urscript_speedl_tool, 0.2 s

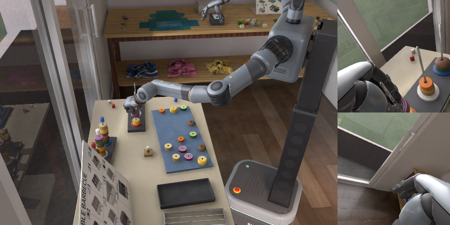R 257 727 1924, 0 100 0, -89 0 46, 96, tips 17 -13 122, 29 106 123, 6 107 125, -18 107 121. L -189 1013 1380, 7 97 25, 94 2 -35, 3, tips 18 -36 122, 24 -56 124, 6 -56 122, -13 -42 59. Base. Camera 1121, -1 60 80, 100 1 0

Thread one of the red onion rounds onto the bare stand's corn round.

speedl(in_tool([0.000, 0.000, 0.000, 0.00, 0.00, 0.00]), a=5) # right
rq_move(0) # right
set_thumb([0.000, 0.000, 0.000]) # right
set_index([0.000, 0.000, 0.000]) # right
set_middle([0.000, 0.000, 0.000]) # right
set_ring([0.000, 0.000, 0.000]) # right
speedl(in_tool([-0.025, -0.001, 0.087, 0.00, 0.00, 0.00]), a=5) # left
rq_move(230) # left
set_thumb([0.001, 0.007, 0.006]) # left
set_index([0.000, -0.004, 0.005]) # left
set_middle([0.000, 0.000, 0.000]) # left
set_ring([0.000, 0.003, 0.009]) # left
set_base([0.000, 0.000, 0.00])
